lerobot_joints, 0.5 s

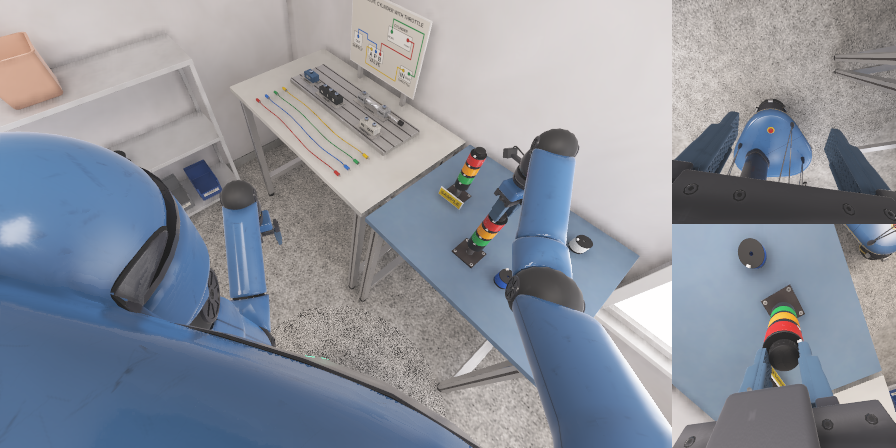R joints -8 51 52 0 -103 138, 696 -125 231, 0 0 -100, -77 64 0, 32. L joints 38 -2 117 0 -113 -170, 342 423 131, 3 1 -100, 74 -67 1, 94. Torso joints 804. Base. Camera 91 35 866, 47 27 -84, 49 -87 0
{"right_j1.pos": -8.4, "right_j2.pos": 51.2, "right_j3.pos": 51.8, "right_j4.pos": -0.2, "right_j5.pos": -103.3, "right_j6.pos": 138.4, "right_grip.pos": 34, "left_j1.pos": 38.4, "left_j2.pos": -2.1, "left_j3.pos": 117.2, "left_j4.pos": 0.3, "left_j5.pos": -113.3, "left_j6.pos": -170.5, "left_grip.pos": 100, "t1.pos": 803.8, "forward.pos": 0.0, "left.pos": 0.0, "turn_left.pos": 0.0}

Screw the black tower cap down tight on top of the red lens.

{"right_j1.pos": -8.3, "right_j2.pos": 51.0, "right_j3.pos": 52.2, "right_j4.pos": 0.0, "right_j5.pos": -103.4, "right_j6.pos": 167.4, "right_grip.pos": 46, "left_j1.pos": 38.4, "left_j2.pos": -2.2, "left_j3.pos": 117.2, "left_j4.pos": 0.3, "left_j5.pos": -113.3, "left_j6.pos": -170.5, "left_grip.pos": 100, "t1.pos": 803.8, "forward.pos": 0.0, "left.pos": 0.0, "turn_left.pos": 0.0}
